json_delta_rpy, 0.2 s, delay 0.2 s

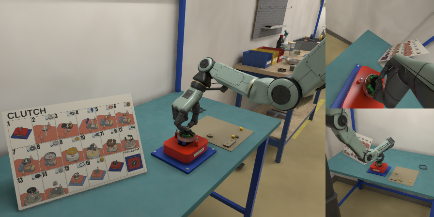R 595 186 118, -1 0 -100, -16 99 0, 5, tips 23 38 128, 24 71 131, 8 52 78, -13 50 70. Base. Camera -148 694 587, 81 -43 -39, -46 -89 3

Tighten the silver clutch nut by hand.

{"arm": {"position": {"x": -0.2, "y": -0.9, "z": 0.1}, "rotation": {"roll": 0.3, "pitch": -0.2, "yaw": -17.3}, "grip": 0.00, "thumb": {"thumb_x": -0.6, "thumb_y": 2.3, "thumb_z": -1.0}, "index": {"index_x": 0.0, "index_y": -1.1, "index_z": 0.0}, "middle": {"middle_x": 0.0, "middle_y": 1.2, "middle_z": -0.4}, "ring": {"ring_x": 0.0, "ring_y": 1.9, "ring_z": -0.7}}}
